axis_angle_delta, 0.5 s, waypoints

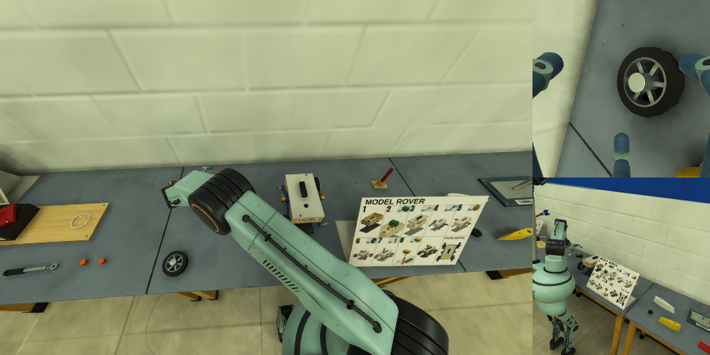R 585 440 80, 72 -20 -66, -64 19 -75, 113, tips 0 -65 147, 56 33 147, -56 33 147. Base. Camera 44 205 767, 62 -4 -78, -7 -100 0

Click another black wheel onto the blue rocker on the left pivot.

position: 3.2 -1.2 -3.9; rotation: 0.07 0.10 0.99 0.4; gripper: 11.4; thumb: 0.0 0.0 0.0; index: -0.1 -0.1 0.0; middle: 0.0 0.0 0.0
base: 0.0 0.0 0.0
